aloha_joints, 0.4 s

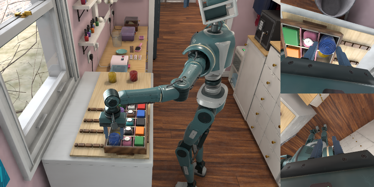R joints 169 46 -121 96 -36 115 -132, 290 -250 426, 1 0 -100, -1 -100 0, 30. L joints 83 96 -79 55 -91 93 -106, 250 753 82, 1 0 -100, 90 43 1, 57. Torso joints 490. Base. Camera -217 1388 843, 39 -73 -56, -89 -47 0
[1.448, 1.678, -1.374, 0.953, -1.595, 1.632, -1.852, 0.52, 2.950, 0.796, -2.107, 1.668, -0.621, 2.015, -2.296, 0.28, 0.490, 0.000, 0.000, 0.000]

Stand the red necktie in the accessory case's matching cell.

[1.461, 1.725, -1.298, 1.176, -1.611, 1.720, -1.678, 0.52, 2.950, 0.797, -2.107, 1.668, -0.621, 2.015, -2.296, 0.28, 0.490, 0.000, 0.000, 0.000]
